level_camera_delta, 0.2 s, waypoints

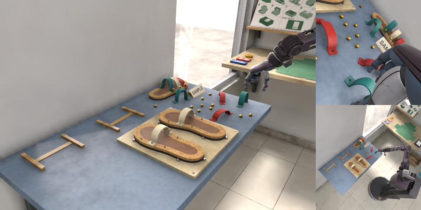R 400 414 1026, -1 100 0, -94 -1 33, 36, tips 13 6 105, 13 73 106, 5 37 62, -8 34 55, -18 32 50. Base. Camera 513, 1 44 90, 100 -2 0

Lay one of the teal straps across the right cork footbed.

R496503508500471500499t500501500i500500500m500500499r500500500l500500499 B500500500
